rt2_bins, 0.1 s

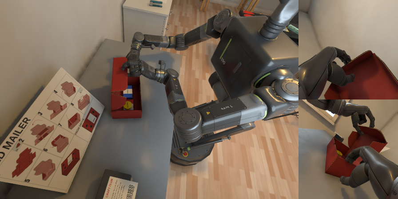R 486 -205 830, 18 57 -80, 24 77 59, 46, tips 15 16 125, 24 77 125, 6 78 125, -10 40 66, -21 39 60. L 534 -77 979, 93 -5 -36, -36 2 -93, 31, tips 15 -25 124, 25 -70 125, 9 -71 125, -10 -40 66, -21 -39 59. Base. Camera 554 431 1503, -17 -54 -83, -98 15 10

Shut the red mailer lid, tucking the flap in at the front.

0 128 128 128 128 128 128 170 128 128 128 128 128 128 128 128 128 128 128 128 128 128 128 128 128 128 128 128 128 182 128 128 128 128 128 128 128 128 128 128 128 128 128 128 128 128 128 128
